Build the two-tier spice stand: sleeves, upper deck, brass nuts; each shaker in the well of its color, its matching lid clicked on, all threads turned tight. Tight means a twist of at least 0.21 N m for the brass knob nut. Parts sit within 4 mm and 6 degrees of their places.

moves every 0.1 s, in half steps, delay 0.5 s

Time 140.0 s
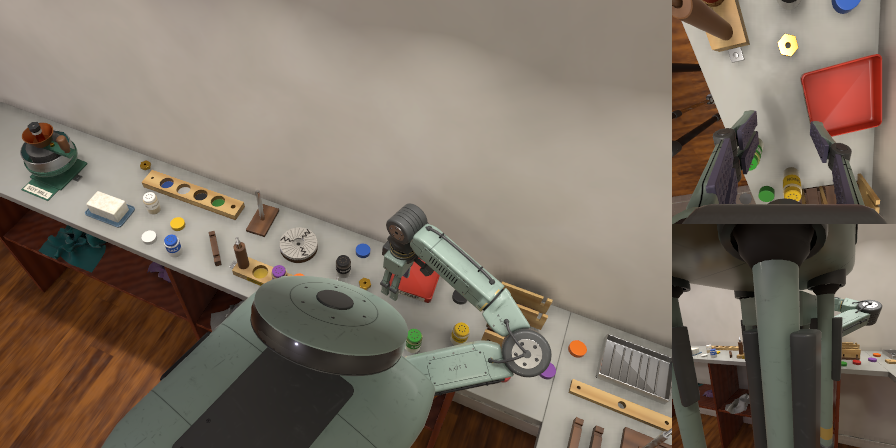C553 R539819446499600501558500582062e595780381

R585524449501482498500e467510420
R571526458501486498500e469502434
R543520473499492497500e475490460
R522510489498496499500e487488482
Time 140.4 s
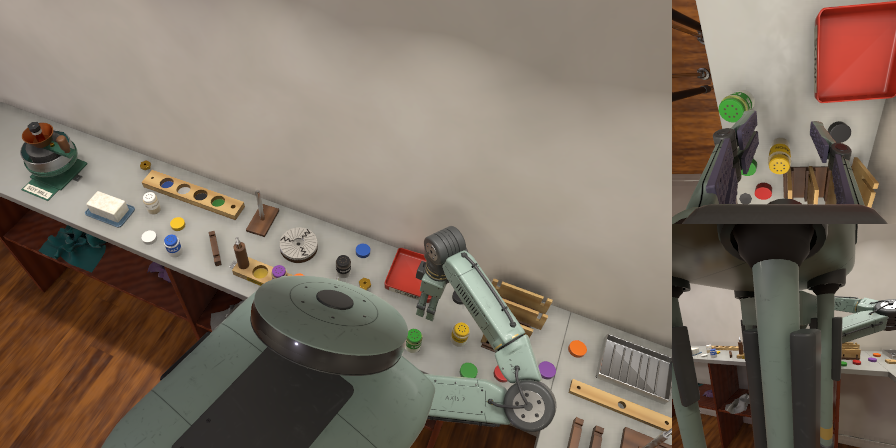C553 R559823433499600500542500591062e592782354

R505502498
hold
hold
hold
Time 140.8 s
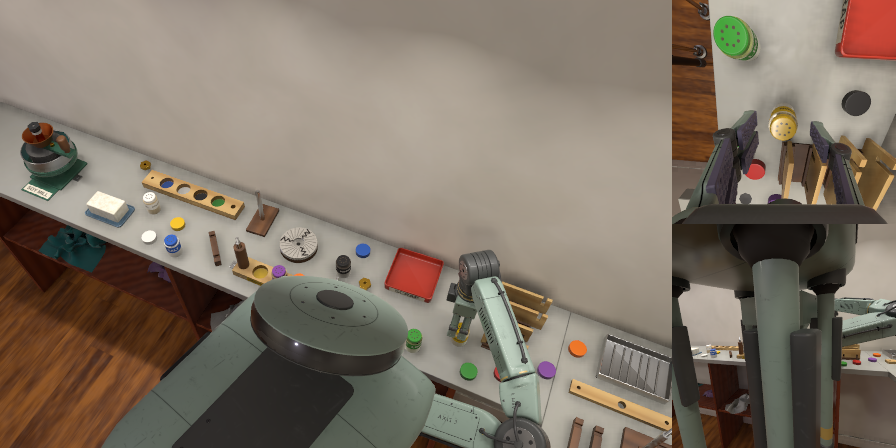C553 R575828423499600500532500595062e586784336

hold
R497500501
hold
R499500502
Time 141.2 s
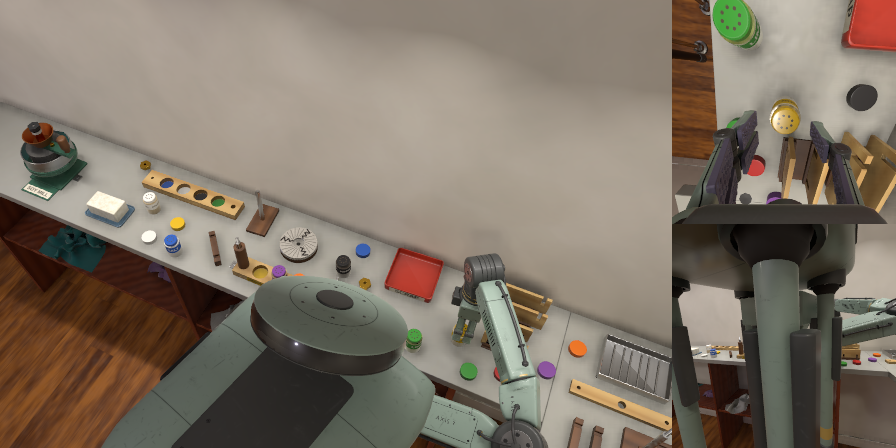C553 R577828422500600500531500595062e584782334

hold
hold
R499516502
R498532504
R498536504
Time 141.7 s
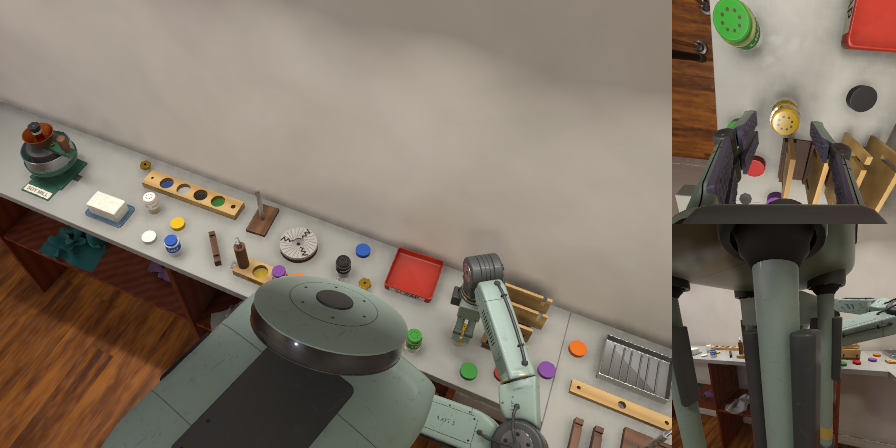C553 R576828422500600500531500595062e584782334

R500530500501500498482e500510496
R500520500
R500510500500500500500
hold
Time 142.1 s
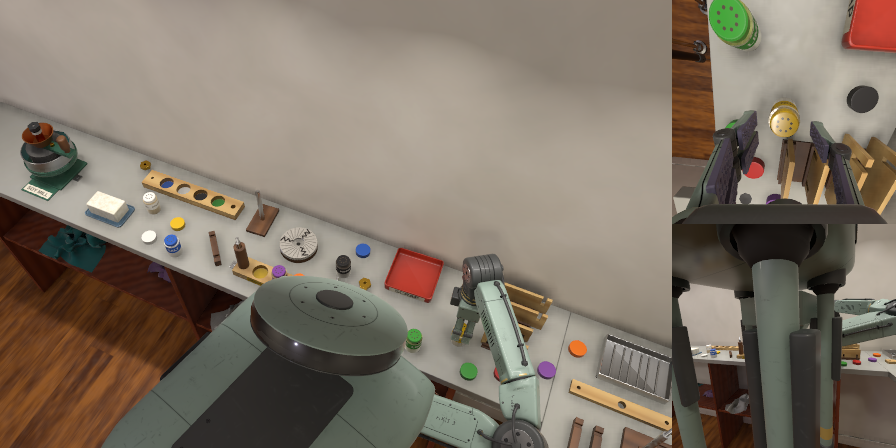C553 R576831423500600500531500595062e584783334

hold
R500500500500500500493
hold
hold
